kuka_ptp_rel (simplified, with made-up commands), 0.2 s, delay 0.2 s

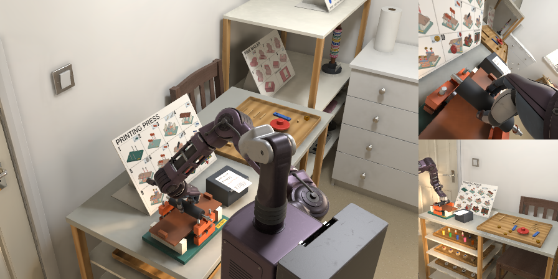R joints 109 13 -143 92 92 -75 152, 515 -161 107, -1 0 -100, 16 -99 0, 29, tips 13 18 104, 20 60 105, 5 60 105, -9 35 47, -18 35 43. Torso joints 636. Base. Camera -401 599 1153, 61 -57 -55, -68 -73 0

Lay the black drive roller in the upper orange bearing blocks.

PTP_REL {A1 -0.87, A2 -0.19, A3 -0.09, A4 -0.44, A5 -0.46, A6 0.29, A7 0.36}
GRIP(14.4)
